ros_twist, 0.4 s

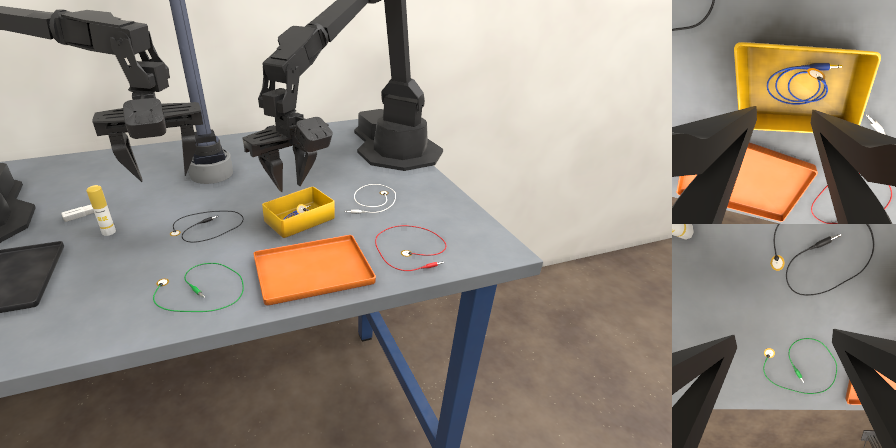R 290 -92 1004, -2 -2 -100, 2 100 -2, 66. L 286 120 939, 1 0 -100, -26 97 0, 38. Camera 1003 -56 1316, -79 29 -54, 35 93 -2

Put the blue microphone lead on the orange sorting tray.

right_twist: {linear: {x: -0.001, y: -0.001, z: 0.000}, angular: {x: 0.00, y: 0.00, z: 0.00}}
right_gripper: {position: 0.066}
left_twist: {linear: {x: -0.005, y: -0.019, z: -0.035}, angular: {x: 0.00, y: 0.00, z: 0.01}}
left_gripper: {position: 0.038}
